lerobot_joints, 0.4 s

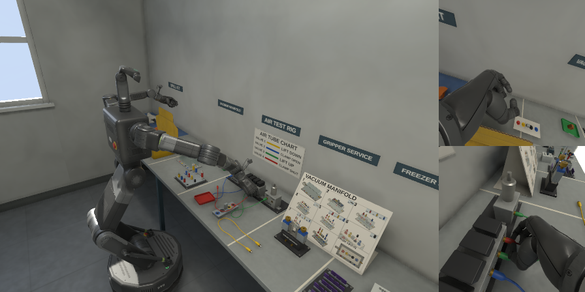R joints 77 50 -115 72 45 -54 152, 564 -465 37, 46 13 -88, 1 -99 -14, 0, tips 13 38 106, 18 57 109, 7 45 63, -10 43 55, -22 42 50. L joints 95 88 -88 96 102 -37 51, 511 445 372, 39 -66 -64, -86 -50 -1, 7, tips 18 -31 107, 18 -63 108, 6 -43 74, -10 -41 66, -21 -39 60. Torso joints 368. Base. Camera -370 -1340 924, 55 73 -41, 81 -59 3
{"right_j1.pos": 77.5, "right_j2.pos": 50.2, "right_j3.pos": -115.3, "right_j4.pos": 72.1, "right_j5.pos": 45.4, "right_j6.pos": -54.2, "right_j7.pos": 152.2, "right_grip.pos": 0, "right_thumb_x.pos": 13.1, "right_thumb_y.pos": 37.8, "right_thumb_z.pos": 105.8, "right_index_x.pos": 18.3, "right_index_y.pos": 57.2, "right_index_z.pos": 108.9, "right_middle_x.pos": 6.8, "right_middle_y.pos": 44.8, "right_middle_z.pos": 62.8, "right_ring_x.pos": -9.8, "right_ring_y.pos": 42.8, "right_ring_z.pos": 55.4, "right_little_x.pos": -22.3, "right_little_y.pos": 41.5, "right_little_z.pos": 50.4, "left_j1.pos": 94.5, "left_j2.pos": 88.1, "left_j3.pos": -88.5, "left_j4.pos": 95.7, "left_j5.pos": 101.7, "left_j6.pos": -36.8, "left_j7.pos": 50.7, "left_grip.pos": 8, "left_thumb_x.pos": 17.8, "left_thumb_y.pos": -30.8, "left_thumb_z.pos": 106.6, "left_index_x.pos": 17.6, "left_index_y.pos": -63.4, "left_index_z.pos": 107.9, "left_middle_x.pos": 6.4, "left_middle_y.pos": -43.2, "left_middle_z.pos": 73.8, "left_ring_x.pos": -9.8, "left_ring_y.pos": -40.7, "left_ring_z.pos": 65.5, "left_little_x.pos": -21.4, "left_little_y.pos": -39.0, "left_little_z.pos": 59.8, "t1.pos": 368.1, "forward.pos": 0.0, "left.pos": 0.0, "turn_left.pos": 0.0}

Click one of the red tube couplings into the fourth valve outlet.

{"right_j1.pos": 77.6, "right_j2.pos": 50.9, "right_j3.pos": -114.9, "right_j4.pos": 73.5, "right_j5.pos": 44.4, "right_j6.pos": -54.2, "right_j7.pos": 152.8, "right_grip.pos": 0, "right_thumb_x.pos": 13.3, "right_thumb_y.pos": 36.7, "right_thumb_z.pos": 105.9, "right_index_x.pos": 18.2, "right_index_y.pos": 58.1, "right_index_z.pos": 109.0, "right_middle_x.pos": 6.8, "right_middle_y.pos": 44.8, "right_middle_z.pos": 62.9, "right_ring_x.pos": -9.9, "right_ring_y.pos": 42.8, "right_ring_z.pos": 55.3, "right_little_x.pos": -22.0, "right_little_y.pos": 41.5, "right_little_z.pos": 50.4, "left_j1.pos": 94.5, "left_j2.pos": 88.1, "left_j3.pos": -88.5, "left_j4.pos": 95.6, "left_j5.pos": 101.8, "left_j6.pos": -36.8, "left_j7.pos": 50.6, "left_grip.pos": 8, "left_thumb_x.pos": 17.9, "left_thumb_y.pos": -30.8, "left_thumb_z.pos": 106.6, "left_index_x.pos": 17.3, "left_index_y.pos": -63.4, "left_index_z.pos": 107.9, "left_middle_x.pos": 6.4, "left_middle_y.pos": -43.3, "left_middle_z.pos": 74.0, "left_ring_x.pos": -9.8, "left_ring_y.pos": -40.7, "left_ring_z.pos": 65.7, "left_little_x.pos": -21.1, "left_little_y.pos": -39.0, "left_little_z.pos": 59.8, "t1.pos": 368.2, "forward.pos": 0.2, "left.pos": 0.0, "turn_left.pos": 0.1}
